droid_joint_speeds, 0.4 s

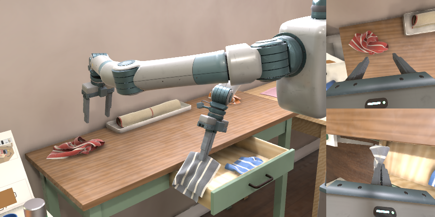R joints 71 2 -106 109 56 -59 116, 385 205 904, 0 41 -91, -1 -91 -41, 3. L joints 79 43 -80 63 77 -74 20, 801 428 1029, 25 0 -97, -1 -100 0, 90. Torso joints 838. Base. Camera -589 1182 1622, 73 -59 -34, -64 -77 -4

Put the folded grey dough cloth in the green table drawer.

[-0.25, 0.35, -0.07, 0.07, -0.43, 0.41, -0.08, 1.00, 0.00, 0.00, 0.00, 0.00, 0.00, 0.00, 0.00, 0.29, -0.003, 0.000, 0.000, 0.000]
